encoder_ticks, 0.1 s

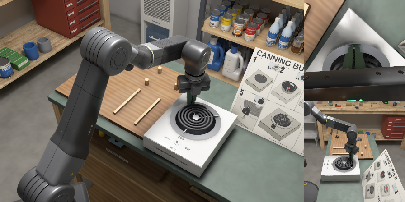R joints -29 45 62 0 73 -51, 616 230 89, -1 -1 -100, 98 -18 -1, 3. Torso joints 446. Base. Camera 164 -563 964, 25 67 -70, 94 -34 1
1722,2558,2755,2047,2883,1467,3,446,0,0,2048

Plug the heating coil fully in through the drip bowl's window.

1721,2556,2759,2047,2876,1467,16,446,0,0,2048
